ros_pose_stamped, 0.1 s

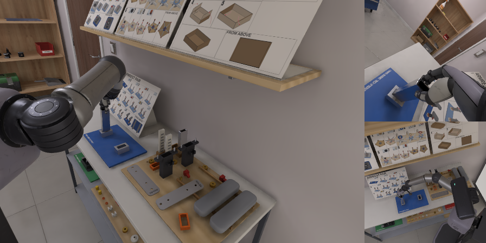R 643 26 162, 0 11 -99, 70 71 8, 15, tips 12 24 104, 20 51 106, 5 52 105, -8 36 47. Base. Camera -299 -484 655, 88 9 -47, 13 -99 5
pose: {position: {x: 0.6430, y: 0.0262, z: 0.1625}, orientation: {x: -0.375, y: -0.926, z: -0.050, w: 0.021}}
gripper: {position: 0.0147}
thumb: {thumb_x: 0.0121, thumb_y: 0.0239, thumb_z: 0.1043}
index: {index_x: 0.0204, index_y: 0.0507, index_z: 0.1056}
middle: {middle_x: 0.0052, middle_y: 0.0516, middle_z: 0.1049}
ring: {ring_x: -0.0083, ring_y: 0.0358, ring_z: 0.0466}
base: {forward: 0.0000, left: 0.0000, turn_left: 0.000}

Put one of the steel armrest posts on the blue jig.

pose: {position: {x: 0.6443, y: 0.0330, z: 0.1605}, orientation: {x: -0.379, y: -0.925, z: -0.024, w: 0.016}}
gripper: {position: 0.0003}
thumb: {thumb_x: 0.0155, thumb_y: 0.0449, thumb_z: 0.0972}
index: {index_x: 0.0181, index_y: 0.0392, index_z: 0.1018}
middle: {middle_x: 0.0043, middle_y: 0.0434, middle_z: 0.1014}
ring: {ring_x: -0.0083, ring_y: 0.0354, ring_z: 0.0469}
